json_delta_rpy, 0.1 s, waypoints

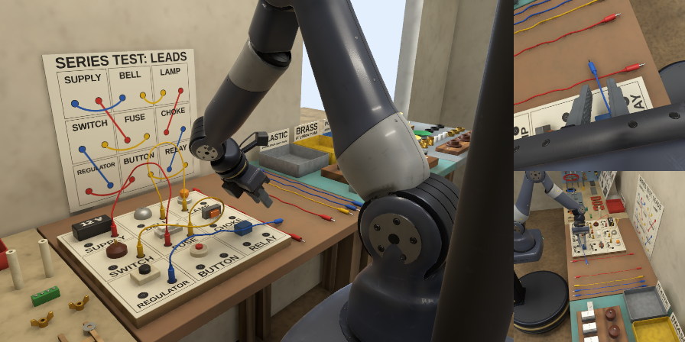R 456 -117 97, -1 -64 -77, -100 2 0, 24. Base. Camera -123 463 467, 67 -65 -34, -70 -72 0

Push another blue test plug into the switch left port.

{"arm": {"position": {"x": 1.2, "y": -4.5, "z": -4.3}, "rotation": {"roll": 0.0, "pitch": -0.3, "yaw": 0.1}}, "base": {"forward": -0.3, "left": 0.7, "turn_left": 0.0}}
